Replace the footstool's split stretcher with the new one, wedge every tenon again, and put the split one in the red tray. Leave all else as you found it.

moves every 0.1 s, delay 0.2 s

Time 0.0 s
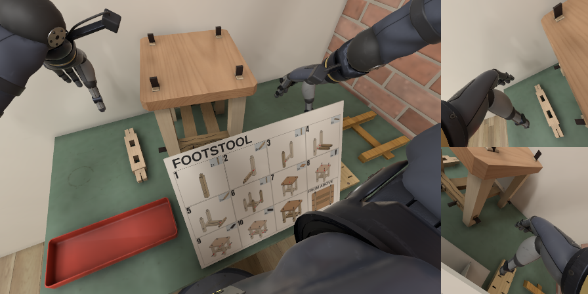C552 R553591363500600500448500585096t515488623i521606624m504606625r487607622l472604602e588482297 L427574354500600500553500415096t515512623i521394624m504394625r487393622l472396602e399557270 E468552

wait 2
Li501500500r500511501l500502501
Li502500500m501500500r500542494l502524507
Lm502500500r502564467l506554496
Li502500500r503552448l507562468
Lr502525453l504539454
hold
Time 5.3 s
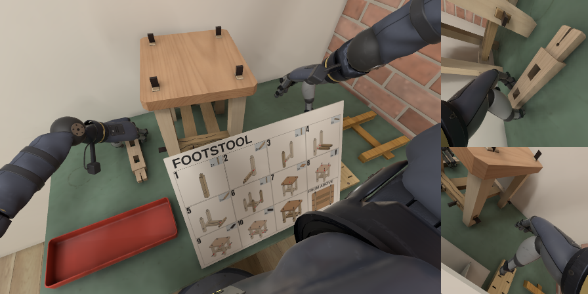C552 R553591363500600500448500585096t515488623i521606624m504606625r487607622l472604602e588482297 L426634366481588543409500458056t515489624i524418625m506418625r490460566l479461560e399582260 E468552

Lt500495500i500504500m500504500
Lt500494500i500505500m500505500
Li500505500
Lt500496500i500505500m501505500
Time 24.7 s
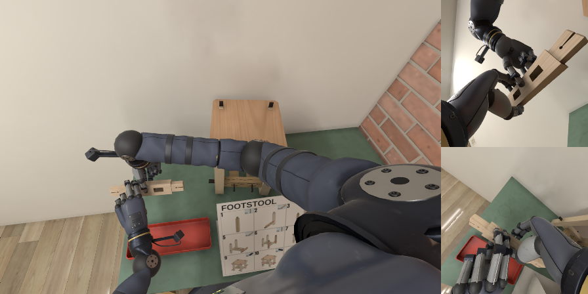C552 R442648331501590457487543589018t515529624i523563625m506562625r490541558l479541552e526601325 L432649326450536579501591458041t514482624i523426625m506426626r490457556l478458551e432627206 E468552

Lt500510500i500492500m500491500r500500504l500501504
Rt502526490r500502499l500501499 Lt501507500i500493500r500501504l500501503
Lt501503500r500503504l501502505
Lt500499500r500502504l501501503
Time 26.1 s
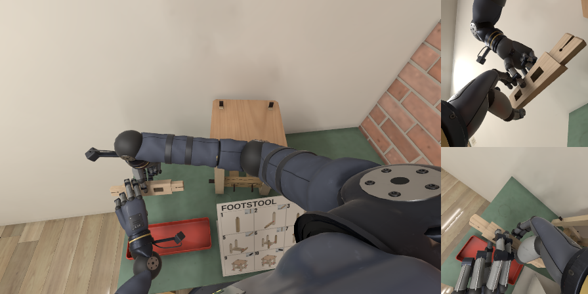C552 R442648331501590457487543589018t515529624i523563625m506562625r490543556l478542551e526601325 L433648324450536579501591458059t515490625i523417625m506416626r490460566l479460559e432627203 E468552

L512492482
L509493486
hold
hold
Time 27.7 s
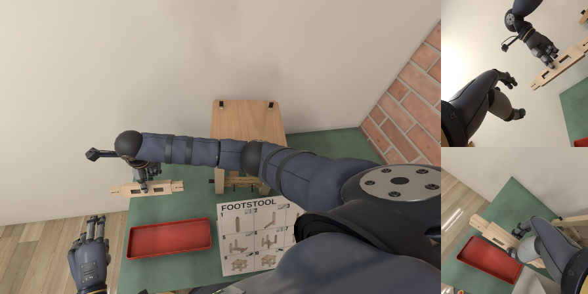C552 R442648331501590457487543589018t515529624i523563625m506562625r490543556l478542551e526601325 L420643291466557575507581442059t515490625i523417625m506416626r490460566l479460559e413609169 E468552

hold
Rt501526491i499486495
hold
hold
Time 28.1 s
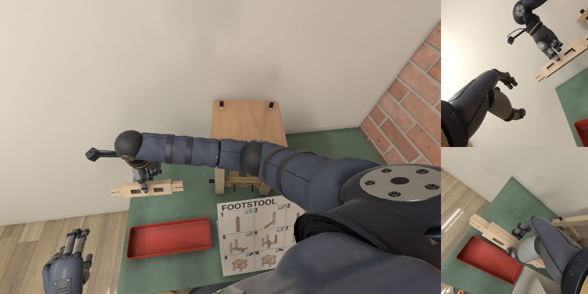C552 R443648331501590457487543589018t515529624i523563625m506562625r490543556l478542551e526601325 L414643284471562573508577437059t515490625i523417625m506416626r490460566l479460559e406600164 E468552

hold
L499501499
hold
hold
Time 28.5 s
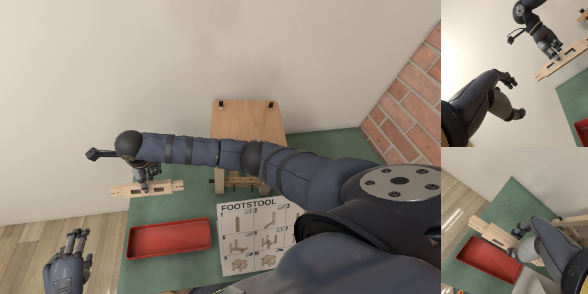C552 R442648331501590457487543589018t514529624i523562625m506562625r490543556l478542551e526601325 L414643284470562572508577437059t515490625i523417625m506416626r490460566l479460559e406600164 E468552

hold
hold
R506515487506499501500
R512531474512499501500
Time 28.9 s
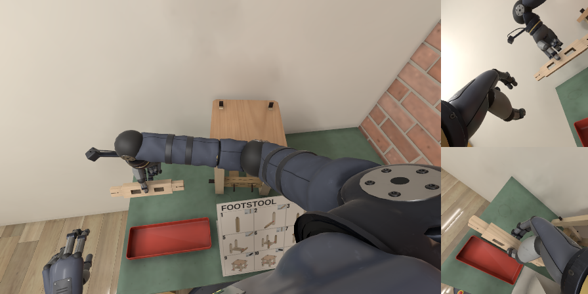C552 R442648331501590457487543589018t514529624i523562625m506562625r490543556l478542551e526601325 L413643284470562572508577437059t515490625i523417625m506416626r490460566l479460559e406600164 E468552

R515539468514499501500
R514538468514499501500e512518484
R514538469514499501500
R514538469514499501500
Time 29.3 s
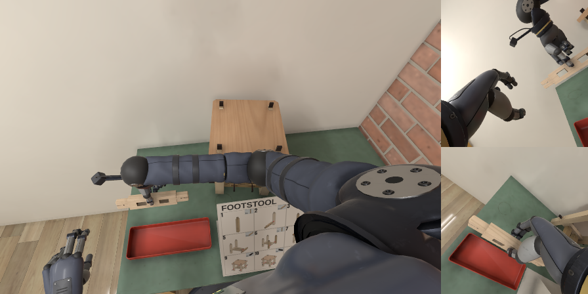C552 R446659323501595470485530594018t514529624i523562625m506562625r490543556l478542551e531607320 L413643284470562572508577437059t515490625i523417625m506416626r490460566l479460559e406600164 E468552

R514538469514499501500
R514538470514499501500
R510536477511500501500t503527490e499512480
R506533486507500501500
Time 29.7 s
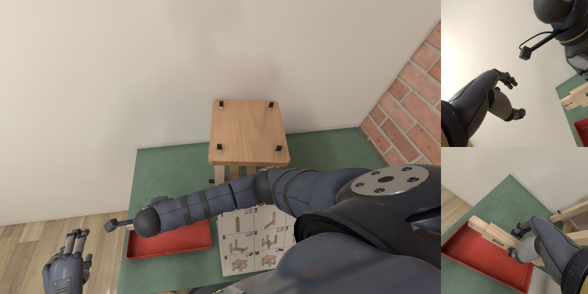C552 R452675310500600490484509598018t514529624i523562625m506562625r490543556l478542551e535615311 L414643284470562572508577437059t515490625i523417625m506416626r490460566l479460559e406600164 E468552

R503528494
R502525498
R500518500
R500511500
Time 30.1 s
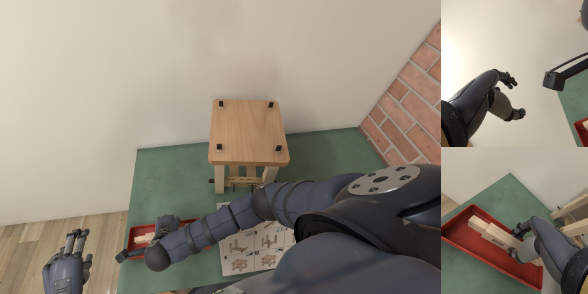C552 R455689304499600502483498599018t514529624i523562625m506562625r490543556l478542551e534619304 L414643284470562572508577437059t515490625i523417625m506416626r490460566l479460559e406600164 E468552

R501505500
hold
hold
hold
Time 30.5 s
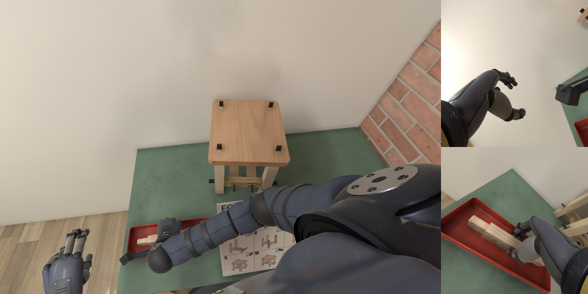C552 R455695304498600502483498599018t514529624i523562625m506562625r490543556l478542551e533620302 L414643284470562572508577437059t515490625i523417625m506416626r490460566l479460559e406600164 E468552

Rt503520494i498490497m500489496
Rt501507499i499496499m500496499
Rt500499500i500501500m500501500
Rt500498500i500502500m499502500
Rt500497500i500503500m500503500
Rt500496500i500504500m500504500
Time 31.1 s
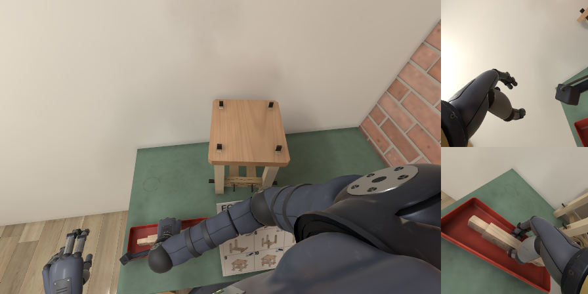C552 R455695304499600502483498599021t515527624i523564625m506564626r490543556l478542551e533620302 L413643284470562572508577437059t515490625i523417625m506416626r490460566l479460559e406600164 E468552

Rt500489500i500512500m500512500r500498504l500498503
Rt500491500m500512500r500499503l501497504
Rr500498507l500499504
Rr500499504l501499502
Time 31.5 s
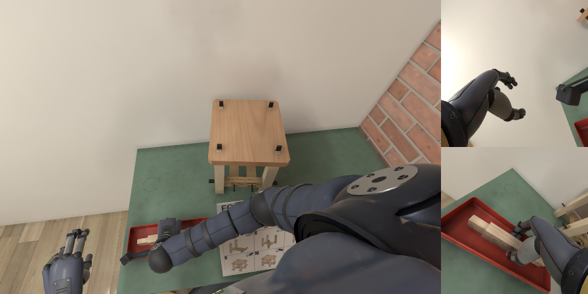C552 R455695304499600502483498599037t515520624i523572625m506572626r490542558l478541552e533620302 L414643284470562573508577437059t515490625i523417625m506416626r490460566l479460559e406600164 E468552

Rl500500502
Rr500500502
Rr500500502l500500502
Rr500500502
Rr500500502l501500502
hold
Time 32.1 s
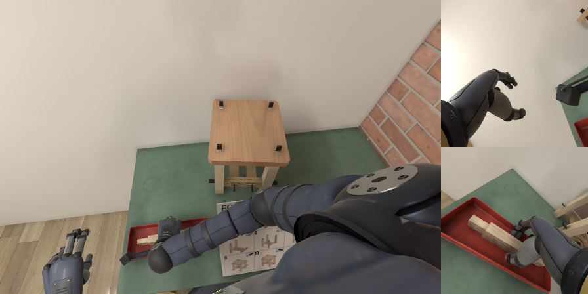C552 R455695304499600502483498599046t514516624i523577625m506578626r490541564l478540557e533620302 L414643284470562572508577437059t515490625i523417625m506416626r490460566l479460559e406600164 E468552

Rl500500502
R500498500r500499501
R500487500
R500475500l501499501e503495510
R500469500
R500468502
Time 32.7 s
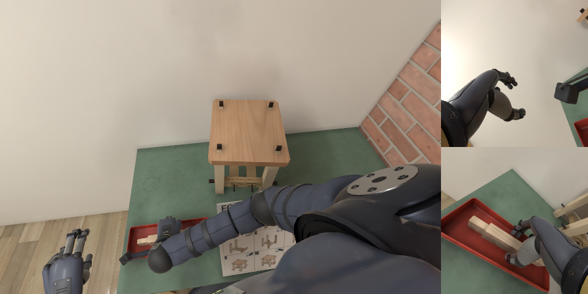C552 R455691304498600502483498599046t514516624i523577625m506578626r490540566l478540559e534619304 L414643284470562573508577437059t515490625i523417625m506416626r490460566l479460559e406600164 E468552

R504465509502498500500
R508461517503495501500e515488524
R511458523504493503500e521484529
R514458527505492503500e524481530
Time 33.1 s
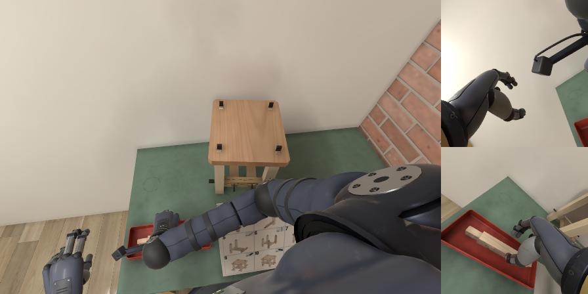C552 R456679305498600503482497598046t514516624i523577625m506578626r490540566l479539560e536617308 L414643284470562573508577437059t515490625i523417625m506416626r490460566l479460559e406600164 E468552

R514457528505492503500e525479528
R513457528505492503500e525478526
R513457527505492503500e526476525
R514457528505492503500e527474523
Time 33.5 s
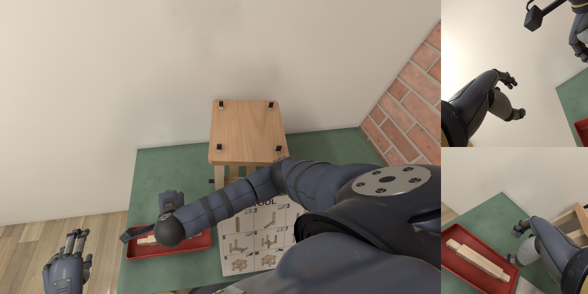C552 R461661316493599509472489595046t514516624i523577625m506578626r490540566l479539560e546610320 L413643284470562573508577437059t515490625i523417625m506416626r490460566l479460559e406600164 E468552

R514457528505493503500e528472521
R514458528505492503500e529471519
R513457528505492504500e530469516
R513457528505492504500e531468513
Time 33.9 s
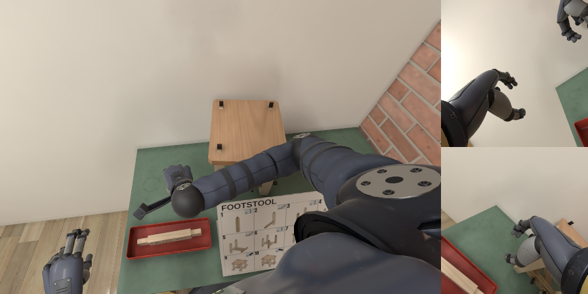C552 R467642328487598515461481590046t514516624i523577625m506578626r490540566l479539560e558599330 L413643284470562573508577437059t515490625i523417625m506416626r490460566l479460559e406600164 E468552

R514457528505493503500e532467510
R513460526505493503500e530469507
R508474516503495502500i501501500
hold
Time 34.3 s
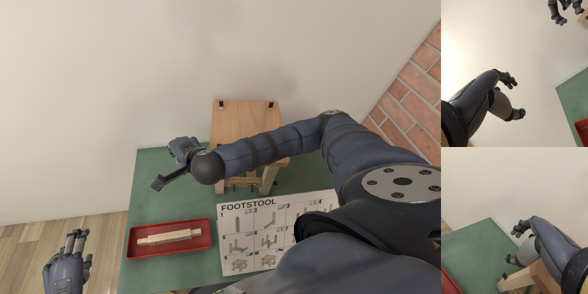C552 R472624341480596521453472583046t514516624i523577625m506578626r490540566l479539560e571585336 L413643284470562572508577437059t515490625i523417625m506416626r490460566l479460559e406600164 E468552

R500500500
hold
L500500500
hold
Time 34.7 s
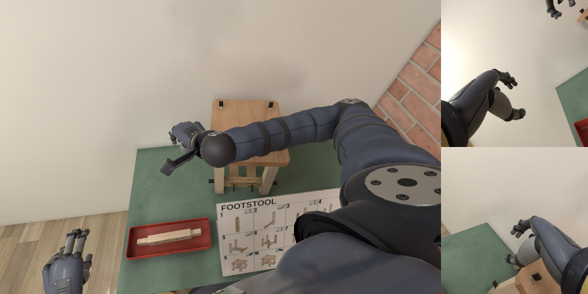C552 R474617345478595522449469580047t514516624i524577625m506578626r490540566l479539560e576580337 L413643284470562572508577437059t515490625i523417625m506416626r490460566l479460559e406600164 E468552

B500500496
B500500485
B500500469
L501500501 B500500453
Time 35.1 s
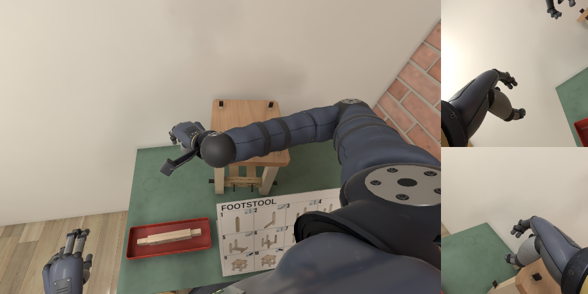C552 R474617345478595522449469581047t514516624i524577625m506578626r490540566l479539560e576580337 L414643284470562572508577437059t515490625i523417625m506416626r490460566l479460559e406600164 E468552

R502500501 B500500441
B500500433
R502500500 B500500430
L500500500 B500500430
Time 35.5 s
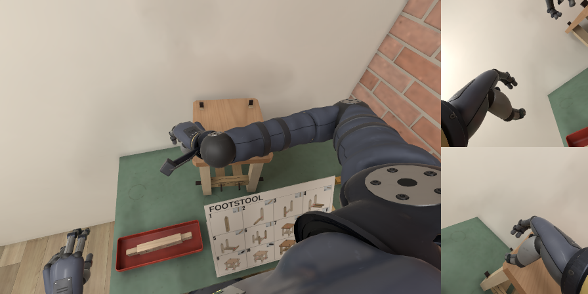C552 R474617345478595522449469581047t514516624i524578625m506578626r490540566l479539560e576580337 L414643284470562573508577437059t515490625i523417625m506416626r490460566l479460559e406600164 E468552

L500500500 B500500435
B500500443
B500500456
R499500500 B500500471
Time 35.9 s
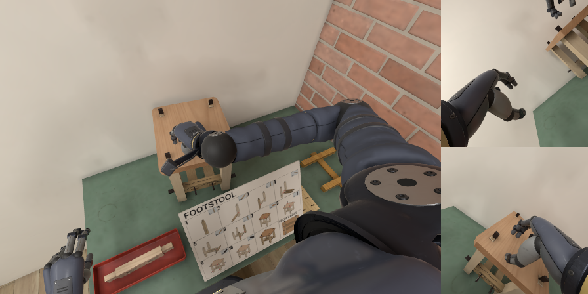C552 R475617345478595522449469581047t514516624i524578625m506578626r490540566l479539560e578580335 L414643284470562572508577437059t515490625i523417625m506416626r490460566l479460559e405600166 E468552

L499500499 B500500487
R498499499 L498500498
R498499499
hold
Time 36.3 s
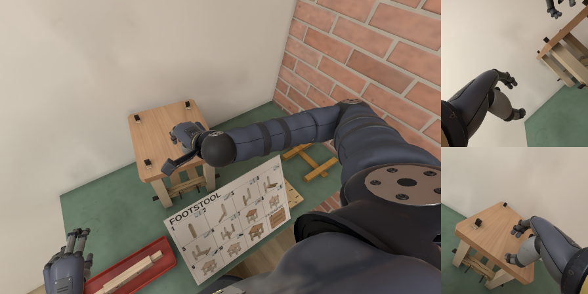C552 R474617345478595522449469581047t514516624i524578625m506578626r490540566l479539560e576580336 L414643284470562572508577437059t515490625i523417625m506416626r490460566l479460559e406600164 E468552

hold
hold
Li500499500
Lt500504501i500494501m500497500r500500503l500501501
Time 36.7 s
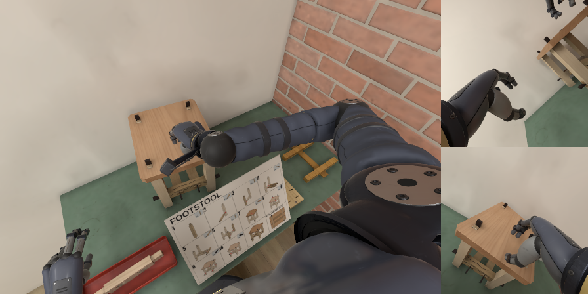C552 R474617345478595522449469581047t514516624i524578625m506578626r490540566l479539560e576580337 L414643284470562573508577437059t515490625i523417625m506416626r490460566l479460559e406600164 E468552

Lt500512501i499486501m499490501r499499523l502504511
Lt500519499i498484500m499482500r497475549l499494535
Lt500518497i498487498m498481499r495443551l495462547
Li499491498r499440532l490436532
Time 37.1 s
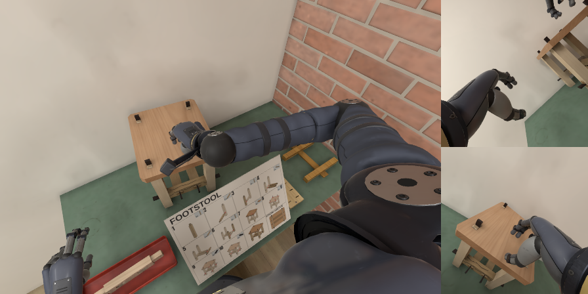C552 R474617345478595522449469581047t514516624i524578625m506578626r490540566l479539560e576580337 L413643284470562572508577437068t515495625i523410627m506413626r490461572l479462562e406600164 E468552

Lt500505499r500457508l493442509
Lr502481498l498471496
Lm500499500r500491498l501489495
hold
